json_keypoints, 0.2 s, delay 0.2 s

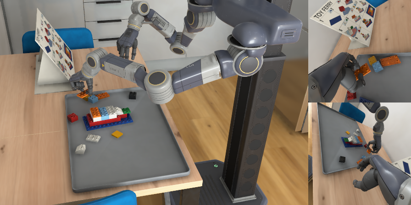R 382 -290 141, 0 0 -100, 70 71 0, 36, tips 15 21 124, 23 73 126, 6 72 126, -10 40 66, -21 39 60. L 607 -148 70, 0 0 -100, -61 80 0, 8, tips 18 -30 107, 18 -62 108, 6 -45 62, -10 -43 56, -22 -42 50. Base. Camera 664 1242 907, -21 -81 -54, -97 24 2
{"right": {"points": [382.1, -289.8, 261.1, 362.2, -310.0, 141.1, 402.0, -269.8, 141.1], "thumb": [15.2, 21.2, 124.5], "index": [23.2, 72.9, 125.6], "middle": [6.2, 72.4, 125.6], "ring": [-9.6, 40.1, 65.8], "little": [-21.3, 38.7, 59.7]}, "left": {"points": [606.1, -148.3, 190.3, 598.1, -137.0, 70.3, 615.1, -159.3, 70.4], "thumb": [17.7, -30.4, 106.9], "index": [18.2, -61.8, 108.2], "middle": [6.4, -45.2, 62.3], "ring": [-10.1, -42.5, 55.5], "little": [-22.0, -42.0, 50.4]}, "base": [0.0, 0.0, 0.000]}

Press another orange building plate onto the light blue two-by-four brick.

{"right": {"points": [382.2, -289.6, 261.1, 362.4, -309.7, 141.1, 402.1, -269.7, 141.1], "thumb": [15.1, 21.4, 124.5], "index": [23.5, 73.2, 125.9], "middle": [6.1, 72.3, 125.6], "ring": [-9.6, 40.1, 65.4], "little": [-21.2, 38.6, 59.5]}, "left": {"points": [589.9, -116.7, 200.3, 581.5, -110.7, 80.3, 597.6, -122.7, 80.3], "thumb": [18.4, -38.9, 102.4], "index": [19.9, -52.1, 103.4], "middle": [6.4, -45.2, 62.2], "ring": [-10.4, -42.0, 55.8], "little": [-21.6, -42.0, 50.4]}}
